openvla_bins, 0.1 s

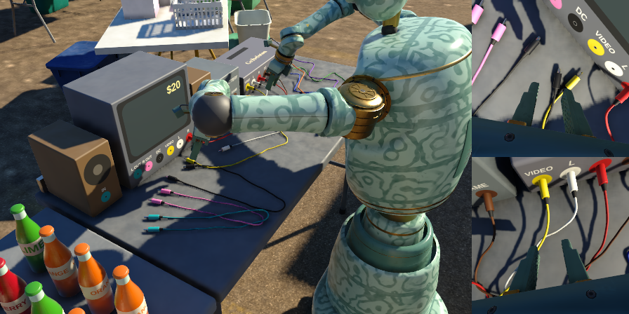R 135 -275 1603, -28 64 72, 54 -51 67, 32. L -125 -16 1274, -32 76 57, 1 -60 80, 32. Base. Camera 804, -4 -81 -59

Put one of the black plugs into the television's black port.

128 128 128 128 128 128 73 121 132 135 128 126 127 56 128 128 128
